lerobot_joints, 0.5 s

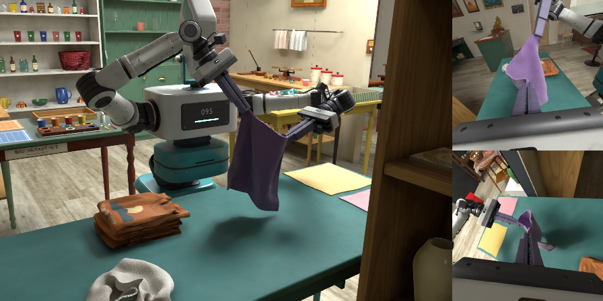R joints 122 40 -74 100 -68 83 67, 449 -62 1121, 38 47 -79, 16 -88 -45, 2. L joints 100 47 -89 85 -26 62 -65, 506 50 1017, -4 -92 -40, -100 4 0, 3. Torso joints 210. Base. Camera 1396 -782 1350, -79 55 -29, 57 82 2
{"right_j1.pos": 122.2, "right_j2.pos": 40.1, "right_j3.pos": -74.3, "right_j4.pos": 100.2, "right_j5.pos": -68.4, "right_j6.pos": 83.3, "right_j7.pos": 66.9, "right_grip.pos": 2, "left_j1.pos": 100.0, "left_j2.pos": 47.4, "left_j3.pos": -89.4, "left_j4.pos": 85.4, "left_j5.pos": -26.3, "left_j6.pos": 61.6, "left_j7.pos": -65.5, "left_grip.pos": 2, "t1.pos": 210.3, "forward.pos": 0.0, "left.pos": 0.0, "turn_left.pos": 0.0}

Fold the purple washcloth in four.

{"right_j1.pos": 118.0, "right_j2.pos": 38.7, "right_j3.pos": -71.5, "right_j4.pos": 100.2, "right_j5.pos": -67.5, "right_j6.pos": 83.0, "right_j7.pos": 47.2, "right_grip.pos": 0, "left_j1.pos": 109.5, "left_j2.pos": 50.4, "left_j3.pos": -90.6, "left_j4.pos": 84.7, "left_j5.pos": -31.7, "left_j6.pos": 72.3, "left_j7.pos": -57.2, "left_grip.pos": 1, "t1.pos": 210.3, "forward.pos": 0.0, "left.pos": -0.1, "turn_left.pos": 0.0}
